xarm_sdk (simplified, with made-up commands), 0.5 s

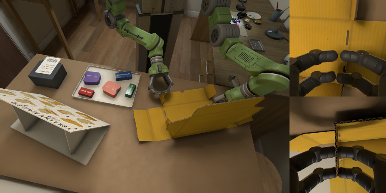R 427 -124 61, 87 -2 -48, 6 100 7, 0, tips 19 -8 130, 18 6 131, -18 6 130, -18 -8 131. L 537 111 61, -17 -21 -96, -4 98 -20, 3, tips 19 11 129, 18 -8 129, -18 -10 129, -18 6 126. Base. Camera 801 -322 642, -54 17 -82, 21 98 6
right.set_servo_cartesian([426.7, -124.2, 60.9, 172.2, 60.7, 169.9])
right.set_gripper_position(0)
right.move_thumb(18.9, -7.6, 130.1)
right.move_index(18.4, 6.0, 130.8)
right.move_middle(-18.4, 6.4, 130.2)
right.move_ring(-18.4, -7.6, 130.5)
left.set_servo_cartesian([536.6, 110.9, 61.3, -168.1, -10.1, -179.9])
left.set_gripper_position(18)
left.move_thumb(18.8, 10.6, 129.3)
left.move_index(18.4, -8.1, 128.8)
left.move_middle(-18.4, -10.3, 128.9)
left.move_ring(-18.4, 6.1, 126.3)
base.move(0.0, 0.0, 0.0)

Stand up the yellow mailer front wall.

right.set_servo_cartesian([468.2, -119.3, 63.6, 179.9, 25.3, 178.0])
right.move_thumb(17.9, 4.3, 120.2)
right.move_index(18.4, -15.6, 114.2)
right.move_middle(-18.4, -15.4, 114.3)
right.move_ring(-18.4, 14.8, 113.9)
left.set_servo_cartesian([536.7, 111.5, 58.5, -168.0, -10.4, -180.1])
left.set_gripper_position(4)
left.move_thumb(18.9, 5.4, 126.3)
left.move_index(18.4, -0.6, 124.6)
left.move_middle(-18.4, -2.6, 124.4)
left.move_ring(-18.4, 0.8, 124.9)
base.move(-0.2, -0.1, 0.0)
